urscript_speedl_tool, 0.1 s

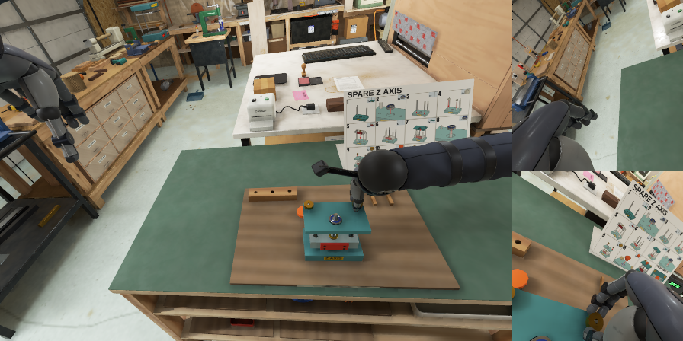R 190 478 404, -1 100 1, 34 0 94, 17, tips 15 30 124, 24 60 125, 6 64 126, -10 43 56, -22 42 51. L -288 149 301, 0 100 0, 44 0 -90, 96, tips 15 12 123, 21 -106 124, 4 -106 125, -13 -107 122, -28 -104 102. Base. Camera 646, -9 64 76, 99 13 0

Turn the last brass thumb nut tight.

speedl(in_tool([-0.008, -0.001, -0.006, 0.02, -0.01, -0.99]), a=5) # right
rq_move(247) # right
set_thumb([0.007, -0.041, 0.010]) # right
set_index([0.005, 0.021, 0.005]) # right
set_middle([0.000, 0.029, 0.010]) # right
set_ring([0.000, 0.000, 0.000]) # right
set_little([0.000, 0.000, 0.000]) # right
speedl(in_tool([0.000, 0.000, 0.000, 0.00, 0.00, 0.00]), a=5) # left
rq_move(0) # left
set_thumb([0.000, 0.000, 0.000]) # left
set_index([0.000, 0.000, 0.000]) # left
set_middle([0.000, 0.000, 0.000]) # left
set_ring([0.000, 0.000, 0.000]) # left
set_little([0.000, 0.000, 0.000]) # left
set_base([0.000, 0.000, 0.00])
